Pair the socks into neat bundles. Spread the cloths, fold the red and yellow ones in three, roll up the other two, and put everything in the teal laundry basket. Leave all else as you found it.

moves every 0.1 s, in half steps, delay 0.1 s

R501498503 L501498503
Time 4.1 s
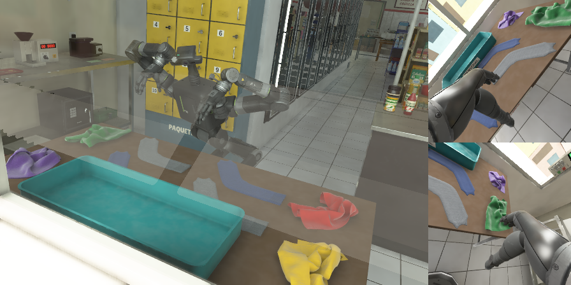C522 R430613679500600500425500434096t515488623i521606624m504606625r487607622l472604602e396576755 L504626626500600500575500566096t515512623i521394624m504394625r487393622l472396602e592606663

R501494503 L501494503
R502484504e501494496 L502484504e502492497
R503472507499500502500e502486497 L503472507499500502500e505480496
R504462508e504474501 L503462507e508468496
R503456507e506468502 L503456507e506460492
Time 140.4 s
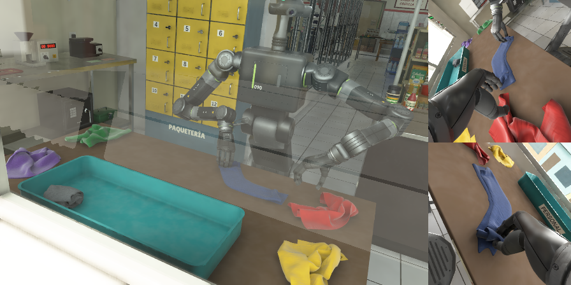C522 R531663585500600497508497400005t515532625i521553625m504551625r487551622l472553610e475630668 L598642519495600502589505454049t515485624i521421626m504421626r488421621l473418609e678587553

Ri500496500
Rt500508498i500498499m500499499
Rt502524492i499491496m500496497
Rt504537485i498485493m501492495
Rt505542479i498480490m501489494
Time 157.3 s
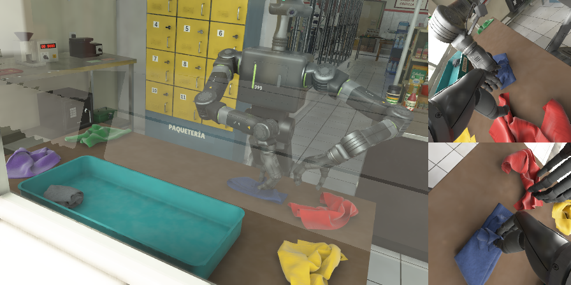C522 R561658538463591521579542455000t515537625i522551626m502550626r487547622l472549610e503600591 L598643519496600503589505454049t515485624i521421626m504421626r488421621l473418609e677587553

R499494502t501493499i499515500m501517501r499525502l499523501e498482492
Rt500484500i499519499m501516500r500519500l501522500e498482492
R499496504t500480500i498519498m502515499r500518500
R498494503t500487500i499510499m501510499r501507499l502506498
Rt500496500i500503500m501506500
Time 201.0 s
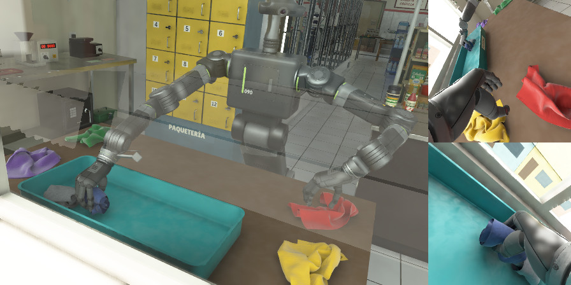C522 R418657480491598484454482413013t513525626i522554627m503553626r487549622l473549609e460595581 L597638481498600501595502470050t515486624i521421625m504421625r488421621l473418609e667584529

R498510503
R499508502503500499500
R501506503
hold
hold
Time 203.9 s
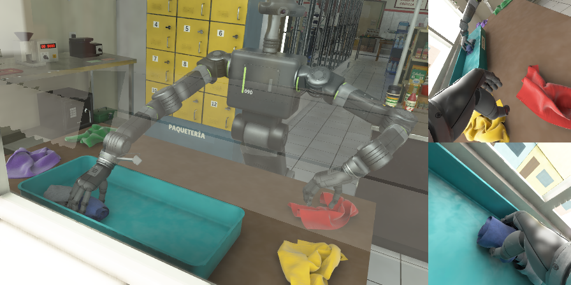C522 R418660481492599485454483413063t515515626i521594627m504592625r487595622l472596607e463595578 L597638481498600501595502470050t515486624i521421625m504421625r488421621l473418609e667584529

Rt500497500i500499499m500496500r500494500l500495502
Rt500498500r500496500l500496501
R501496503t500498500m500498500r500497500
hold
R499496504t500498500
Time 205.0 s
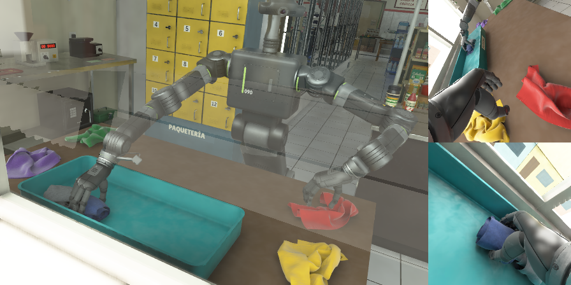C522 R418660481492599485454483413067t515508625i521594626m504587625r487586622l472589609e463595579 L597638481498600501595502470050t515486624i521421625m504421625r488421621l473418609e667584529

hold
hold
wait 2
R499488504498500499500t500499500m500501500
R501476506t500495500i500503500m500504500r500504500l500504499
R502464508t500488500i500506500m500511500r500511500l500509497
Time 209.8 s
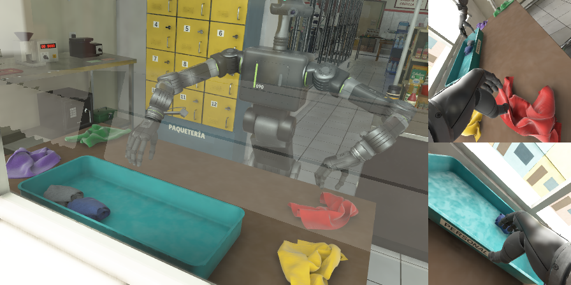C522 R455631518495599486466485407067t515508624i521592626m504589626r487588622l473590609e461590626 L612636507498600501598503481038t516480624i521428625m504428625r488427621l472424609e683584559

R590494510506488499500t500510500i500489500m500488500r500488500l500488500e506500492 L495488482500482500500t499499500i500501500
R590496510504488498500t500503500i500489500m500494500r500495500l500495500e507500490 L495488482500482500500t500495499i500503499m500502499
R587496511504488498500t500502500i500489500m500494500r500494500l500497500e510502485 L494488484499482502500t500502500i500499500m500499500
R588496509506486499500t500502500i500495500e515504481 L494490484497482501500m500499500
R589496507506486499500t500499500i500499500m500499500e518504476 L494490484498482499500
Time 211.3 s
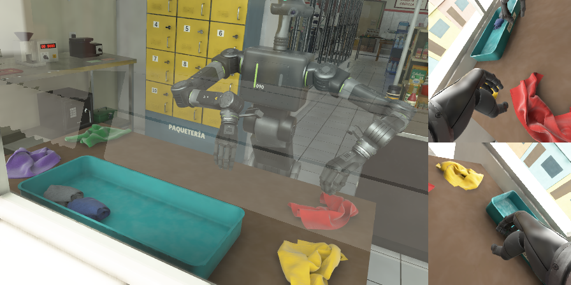C522 R528631521500600494491494401033t515523624i521571625m504571625r487572622l473574609e479595608 L608631492497600500596503530033t515477624i521429625m504429625r488428621l472426609e681583557

R597510500500494500500e559502463 L493494486500482500500
R592512500500496500500e561504467 L493494486500482500500
R594514501501496498500 L494494484500482500500
R590514498501496498500e565494469 L491494484500484500500
R586514498500494500500e557474466 L492494483500484500500
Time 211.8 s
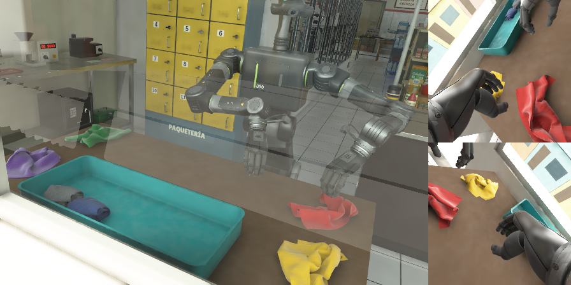C522 R554635520500600496495496400033t515523624i521571625m504571625r487572622l473574609e495596599 L606630488498600499589503545033t515477624i521429625m504429625r488428621l472426609e680584556

R582514497500494500500e557464466 L491496482498482499500
R574518497503496499500e558478474 L489498481498482499500
R567520497501496498500e560496483 L487494479498482499500
R562526498 L486498478500478500500
R554530498500498500500 L485498475500474500500
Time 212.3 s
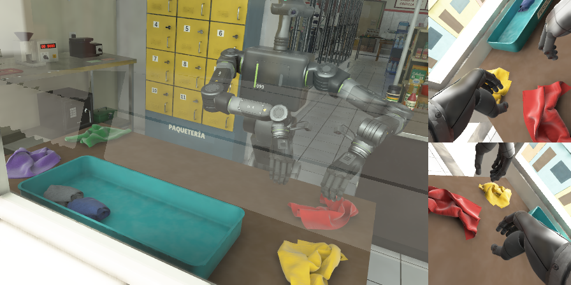C522 R575640518500600497500497400033t515523624i521571625m504571625r487572622l473574609e510591592 L604630482498600499581502558033t515477624i521429625m504429625r488428621l472426609e676585554

R546536497 L484500474500472500500
R536538497 L484502477498474499500
R523532498 L488502482498480499500
R514522500 L490500486497486501500
R508510503
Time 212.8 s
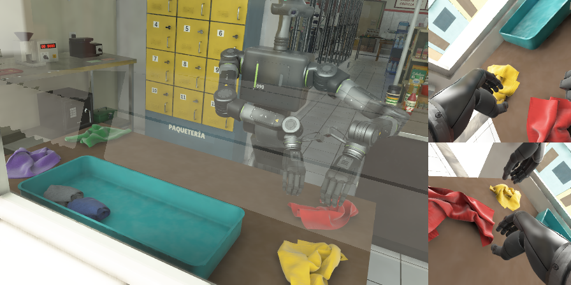C522 R586650517500600498500498400033t515523624i521571625m504571625r487572622l473574609e522595591 L601631475499600498566502575033t515477624i521429625m504429625r488428621l472426609e671587550

Re509510504 L497498501500498500500
hold
R499498502
hold
hold
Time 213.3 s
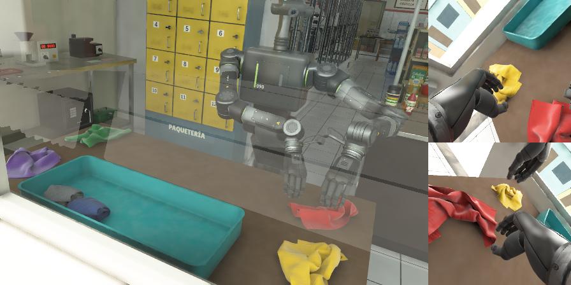C522 R587651517500600497501497400033t515523624i521571625m504571625r487572622l473574609e523597592 L600631474498600498564502577033t515477624i521429625m504429625r488428621l472426609e670587550

R501504498500502500500
R502512494500506500500
R501518491500506500500
R500516493498506499500e518496498
R498508496
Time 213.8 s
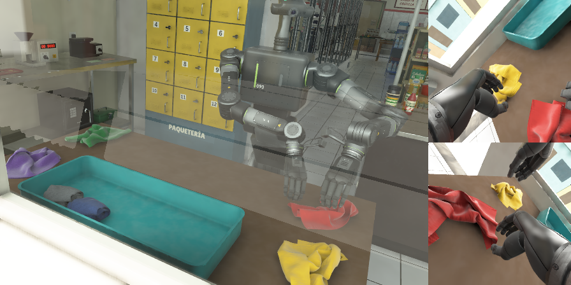C522 R587653516500600498498498400033t515523624i521571625m504571625r487572622l473574609e526598592 L600631474498600498564502577033t515477624i521429625m504429625r488428621l472426609e670587550

R500500500
hold
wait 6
R498498503
R499502502e505494496
R499504502
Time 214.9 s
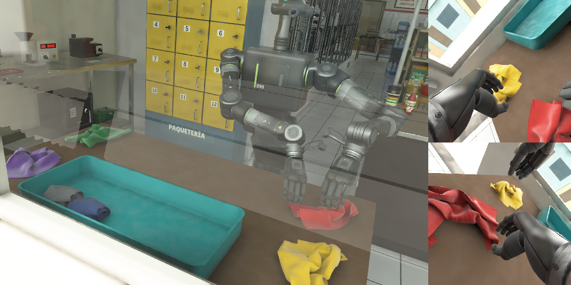C522 R587656515500600497496497400033t515523624i521571625m504571625r487572622l473574609e527597592 L600631474498600498564502577033t515477624i521429625m504429625r488428621l472426609e670587550

R499504502e506488494
R498502503
R498504503e507482493
hold
hold
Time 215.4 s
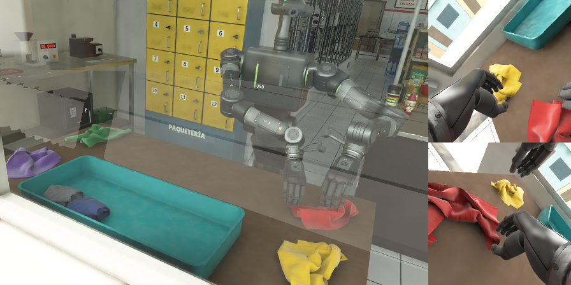C522 R587658514500600497496497400033t515523624i521571625m504571625r487572622l473574609e527595591 L600631474498600498564502577033t515477624i521429625m504429625r488428621l472426609e670587550

hold
R499498502
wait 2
Rt500504500i500496500m500496500r500494500l500495500
hold
Ri500496500m500496500r500494500l500495500
Rt500503500i500496500m500496500r500494500l500495500
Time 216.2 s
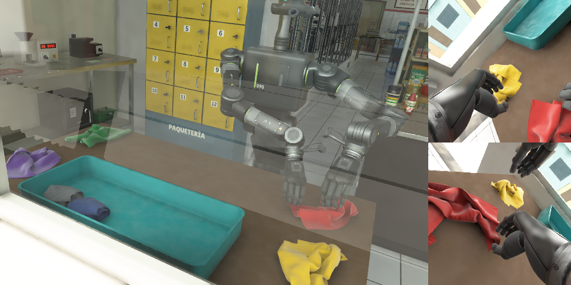C522 R587658514500600497496497400027t515526624i521568625m504568625r487567622l472570609e527594591 L600631474498600498564502577033t515477624i521429625m504429625r488428621l472426609e670587550

Ri500496500m500496500r500494500l500495500
Rt500503500i500496500m500496500r500494500l500495500
Rt499503500i500495500m500496500r500494499l500495500
Rt499503500i500495500m500496500r500494499l500495500
Rt500503500i500495500m500496500r500494500l500495500
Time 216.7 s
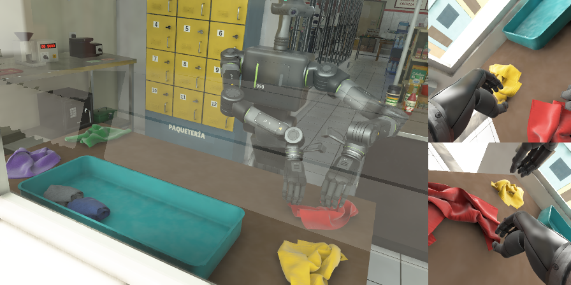C522 R587658514500600497496497400017t515530624i521562625m504562625r487558622l472562609e527594591 L600631474498600498564502577033t515477624i521429625m504429625r488428621l472426609e670587550

Rt500504500i500495500m500496500r500495500l500495500
Rt500504500i500495500m500496500l500495500
Rt500504500i500495500m500496500l501495500
Rt500504500i500495500m500495500
Rt500504500i500496500m500495500
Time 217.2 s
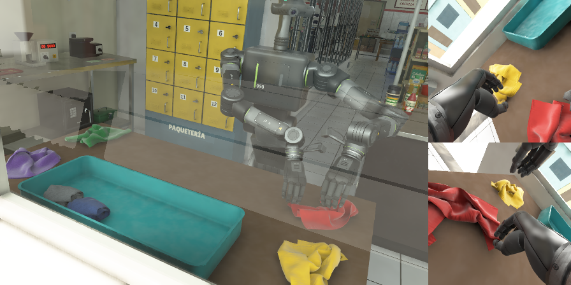C522 R587658514500600497496497400005t515535624i521555626m504556625r487551621l472554609e527594591 L600631474498600498564502577033t515477624i521429625m504429625r488428621l472426609e670587550

R499500504t500504500m500496500
R499502504t500504500i500495499m500495500r500496500l500496500
R498504503t500504500m500495500
R499504502t500505500l500497500
R499504502t500506500
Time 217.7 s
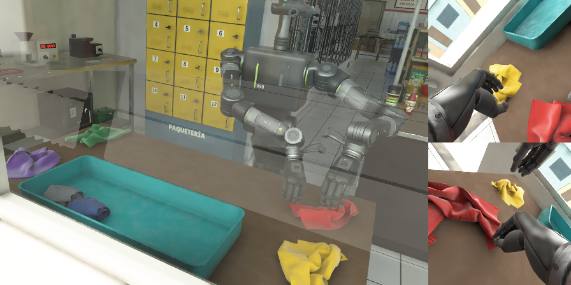C522 R587658514500600497496497400000t515539625i521550626m504548625r487548622l473550609e527594591 L600631474498600498564502577033t515477624i521429625m504429625r488428621l472426609e670587550

Rt500507500
Rt501507498i499496499m500498499
R501500503t502519492i498489496m501494497e508490496
Rt504534484i497481491m501491495
Rt505540479i497478489m501489494
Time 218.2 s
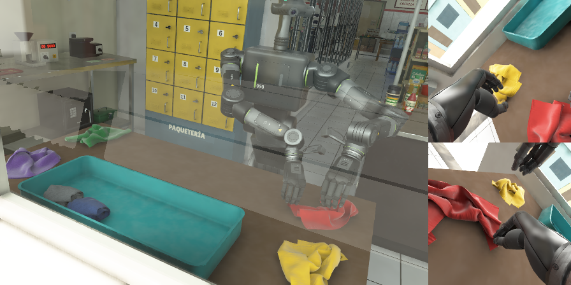C522 R587660514500600497496497400000t514542625i521550625m504547626r487547621l473549609e528594591 L600631474498600498564502577033t515477624i521429625m504429625r488428621l472426609e670587550

hold
Rt506535481
Rm500489493
hold
hold
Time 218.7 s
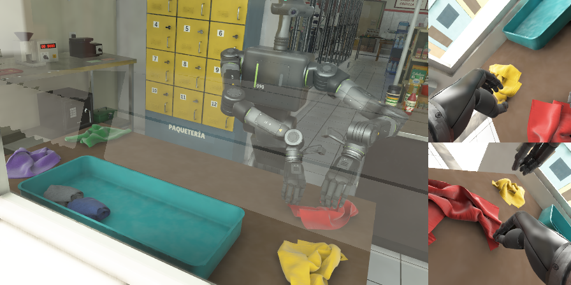C522 R587660514500600497496497400000t514547624i522549625m505548626r487547621l473549609e528593590 L600631474498600498564502577033t515477624i521429625m504429625r488428621l472426609e670587550

hold
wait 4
R495492511
R493486522e482508502
R489484534500498500500e468518508
R488488543500494500500e463528511
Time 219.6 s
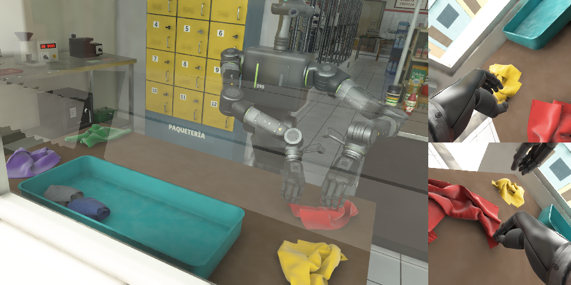C522 R587658516500600497496497400000t514548624i522549625m504548626r487547621l473549609e525594591 L600631474498600498564502577033t515477624i521429625m504429625r488428621l472426609e670587550

R486490546500492500500e460532516
R486494549502492501500e465534520
R488494550502492501500t501496501i499501500m500503500r500504500l500504500e467534521
R488496550500490500500t500495500i499502500m499503500e466524518
R488496550500490500500t500495500m499503500
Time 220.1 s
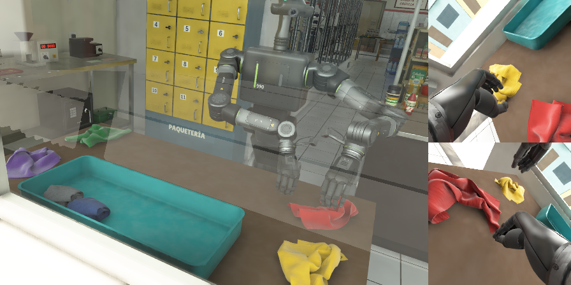C522 R584657528500600497502497400000t514547624i523551626m504548626r487548621l473549609e515602595 L600631474498600498564502577033t515477624i521429625m504429625r488428621l472426609e670587550

R488496550500490500500t500499499i500498500
R487498547500492500500t500502499i500497500m499500500
R489498541500492500500t501504498i500497499m500499499
R494498534t501503499
R496498524502496501500t501502500i500499500m501499500e493514510
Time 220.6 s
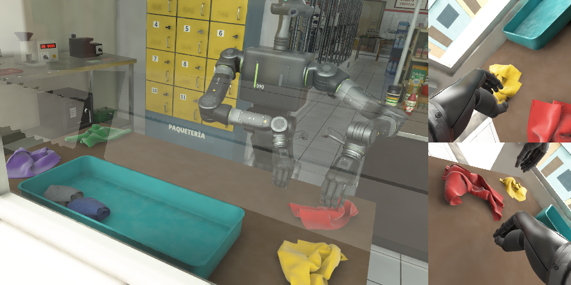C522 R581656539500600497511497401000t513543624i522551626m503551626r487551621l473553609e505605599 L600631474498600498564502577033t515477624i521429625m504429625r488428621l472426609e670587550

R497498512t501503499
Rt501502499i500501500
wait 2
Rt501503499m500499499
Rt501504499
hold
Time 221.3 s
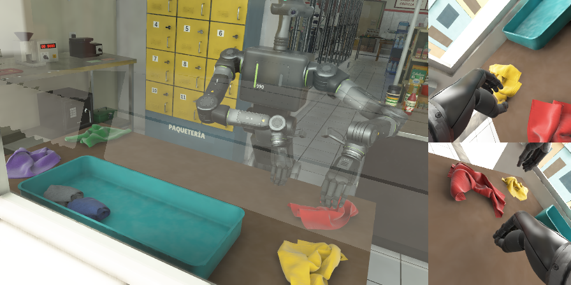C522 R580656542500600498512498401000t513542624i522549625m504550625r487551621l473553609e504607601 L600631474498600498564502577033t515477624i521429625m504429625r488428621l472426609e670587550

hold
hold
Rt500503499
R499498504
hold
hold
hold
Ri501502501
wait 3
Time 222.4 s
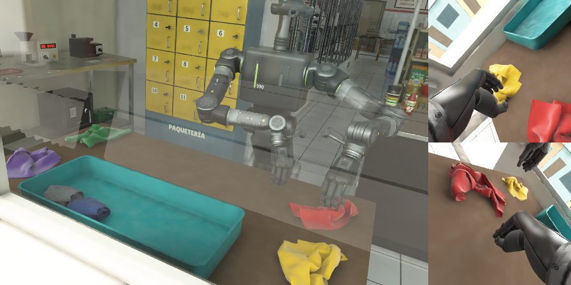C522 R580656542500600498512498401000t513542623i523551626m504550625r487551621l473553609e504607601 L600631474498600498564502577033t515477624i521429625m504429625r488428621l472426609e670587550

Rt500502499i500499500
hold
Rt500502499
Rt500503499i499499499
Ri499498499 B500502500
B500510500
B500523500
B500535500
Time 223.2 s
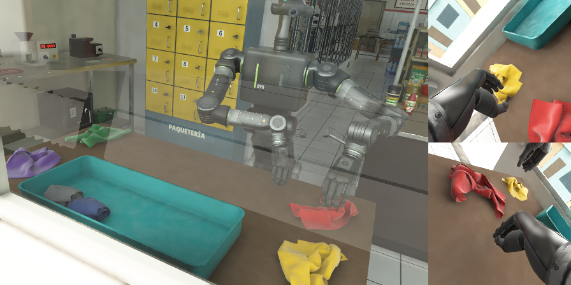C522 R582656542500600497512497401000t513543623i522551626m504550625r487551621l473553609e505607600 L601631473499600498564502577033t515477624i521429625m504429625r488428621l472426609e671587549

B500541500
B500541501
B500533501
Rt500503499 B500520500
R487494508499500497500
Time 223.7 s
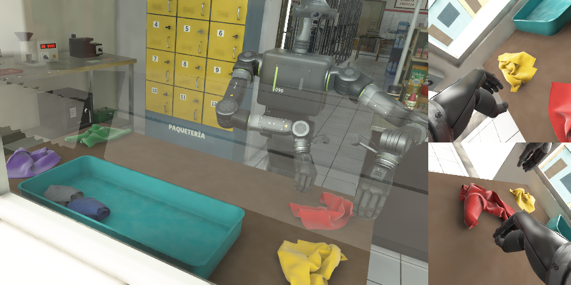C522 R601657532499600498513498401000t513543623i522551626m504550625r487551621l473553609e523607591 L621632463498600498564502577033t515477624i521429625m504429625r488428621l472426609e689587540

R488494507
hold
hold
hold
hold
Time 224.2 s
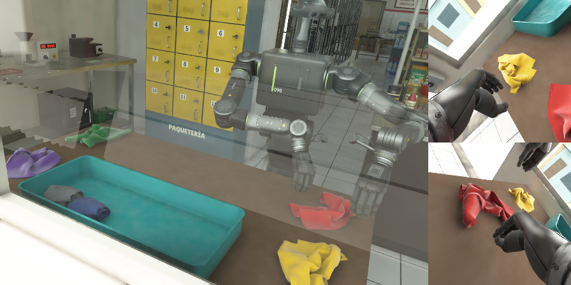C522 R599656532501600498512498401000t513543623i522551626m504550625r487551621l473553609e523607590 L619631464499600498564502577033t515477624i521429625m504429625r488428621l472426609e690587539

Rt500504499
hold
Ri499497499
hold
hold
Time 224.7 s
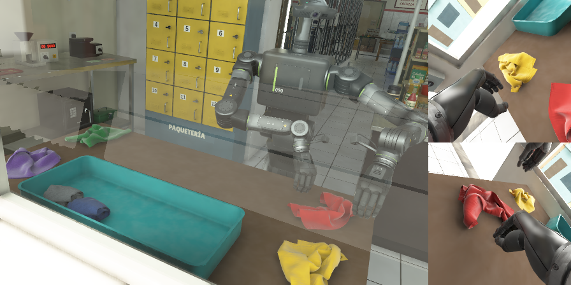C522 R600656532500600498513498401000t513544623i522551626m503551625r487551621l473553609e524607590 L620631464499600498564502577033t515477624i521429625m504429625r488428621l472426609e690587539

R498492496t500498500i500502500m500503500r500504501l499505500
R492484490500502500500t500487501i500512501m500511501r500512501l499513501
R487476484500504500500t500479501i501517501m500515501r500515500l500515500
R484472477500504500500t500481501i499516501m500516500r500517500l500512500
R480472472498504499500t501489500i499511499m500512499l500510499
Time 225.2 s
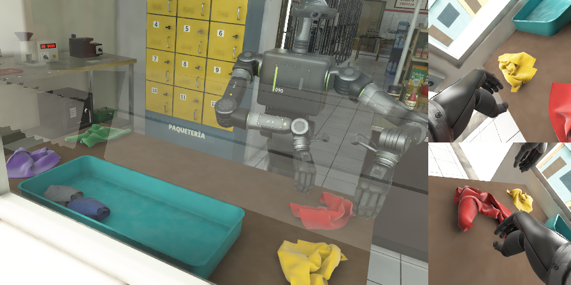C522 R598653529500600498511498401020t513528624i523564627m503563626r487564622l472566610e523605590 L620631464498600498564502577033t515477624i521429625m504429625r488428621l472426609e690587539

R480478472498504499500r500506500l501507500
R479486471500506500500
R479492471499506502500
R479498471499506502500t501500500
R479502471498506499500m501500500
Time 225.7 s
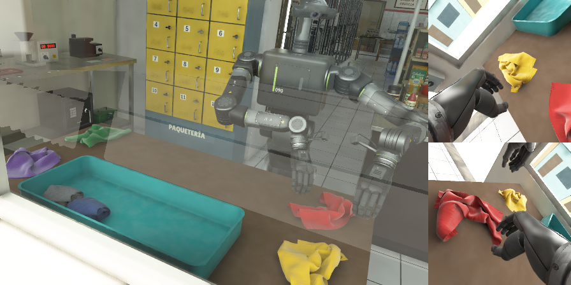C522 R593649521500600497506497400036t514522624i521572625m503572625r487573622l473575610e523602588 L620631464498600498564502577033t515477624i521429625m504429625r488428621l472426609e690587539

R477506473498508499500e503492495
R480508477500506500500
R485506483500504500500
R489504488500504500500
R492502494
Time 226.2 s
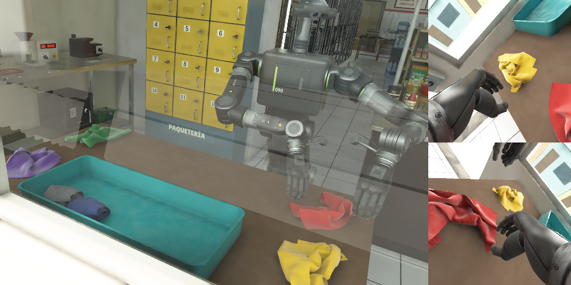C522 R589651515500600498502498400035t515522624i521572625m504572625r487573622l473575610e523601587 L620631464498600498564502577033t515477624i521429625m504429625r488428621l472426609e690587540

hold
hold
hold
R499506502
R500514500
R502518501
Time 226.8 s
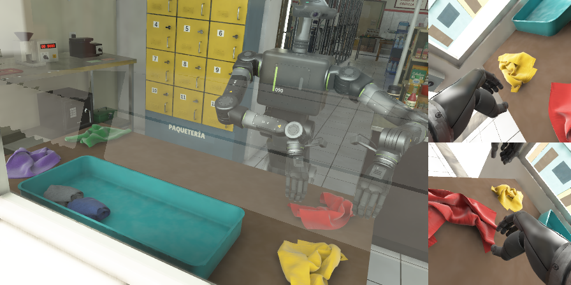C522 R588653513500600498500498400035t515522624i521572625m504572625r487573622l473575610e523602587 L620631464498600498564502577033t515477624i521429625m504429625r488428621l472426609e690587540

R502518501
R500520500
R500518500
hold
hold
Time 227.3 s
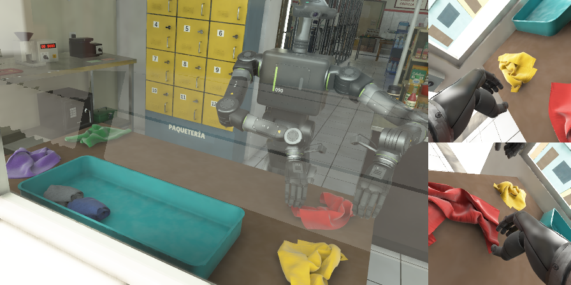C522 R588658513500600498500498400035t515522624i521572625m504572625r487573622l473575610e525604588 L620631464498600498564502577033t515477624i521429625m504429625r488428621l472426609e690587540

R499498502
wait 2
R501502503
R501506503
R499510502
R499510502
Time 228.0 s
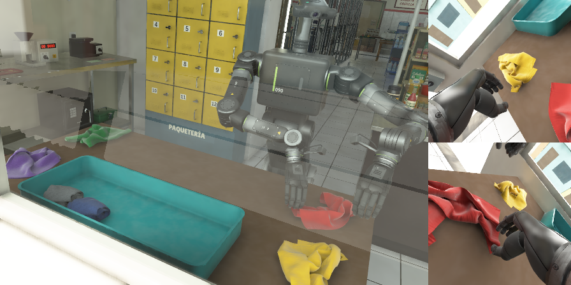C522 R588660513500600498500498400035t515522624i521572625m504572625r487573622l473575610e526605588 L620631464498600498564502577033t515477624i521429625m504429625r488428621l472426609e690587540

R499510502
R499508502
R499508502
R499510502
R498510503
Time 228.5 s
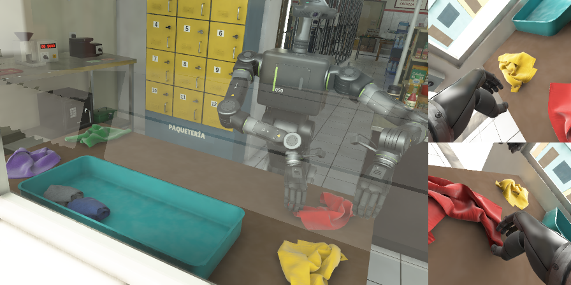C522 R588663512500600498500498400035t515522624i521572625m504572625r487573622l473575610e526606589 L620631464498600498564502577033t515477624i521429625m504429625r488428621l472426609e690587540

R499510504
R499498502
hold
Rt501499501
hold
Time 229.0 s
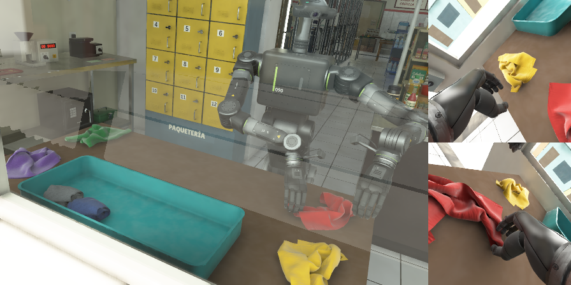C522 R588663512500600498500498400035t515522624i521572625m504572625r487573622l473575610e527606589 L620631464498600498564502577033t515477624i521429625m504429625r488428621l472426609e690587539

R499498504
hold
hold
R498502503
hold
R498504503
hold
hold
Rt501499500
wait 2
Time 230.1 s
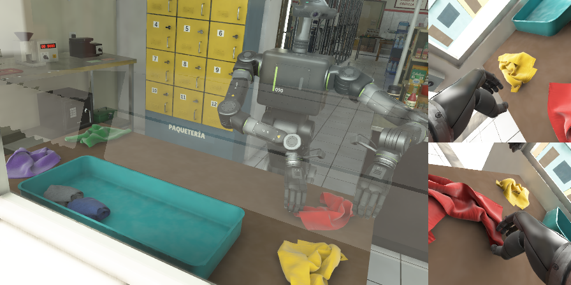C522 R588663513500600498500498400035t515522624i521572625m504572625r487573622l473575610e527606589 L620631464498600498564502577033t515477624i521429625m504429625r488428621l472426609e690587539

Rt500503500i500496500m500497500r500496500l500498500
Rt500504500i500495500m500495500r500494500l500497500
Rt500505500i500495500r500494500l500497500
Ri500495500m500495500r500494500l500496500
R499504502t500504500i500495500m500495500r500494500l500496500
Rt500504500i500495500m500495500r500494500l500495500
